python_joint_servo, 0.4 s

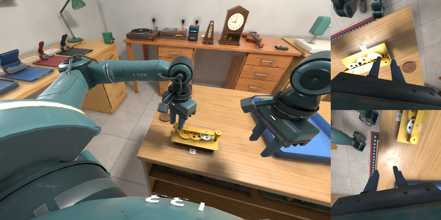R joints 93 19 -83 99 94 -97 125, 418 -24 144, 0 -1 -100, 71 71 -1, 40. L joints 80 58 -78 120 -93 96 -129, 388 225 88, -1 0 -100, 18 98 0, 28. Torso joints 321. Base. Head 38 42. Camera 95 51 456, 59 46 -67, 61 -79 0
right.servo_j([1.621, 0.336, -1.455, 1.730, 1.641, -1.699, 2.186])
right.gripper.move(0.040)
left.servo_j([1.389, 1.004, -1.360, 2.098, -1.620, 1.670, -2.244])
left.gripper.move(0.028)
torso.move(0.321)
base.move(0.000, 0.000, 0.000)
head.move(0.661, 0.729)

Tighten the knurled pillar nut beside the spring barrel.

right.servo_j([1.622, 0.336, -1.454, 1.730, 1.642, -1.700, 2.186])
left.servo_j([1.388, 1.001, -1.357, 2.095, -1.618, 1.675, -1.364])
head.move(0.659, 0.729)
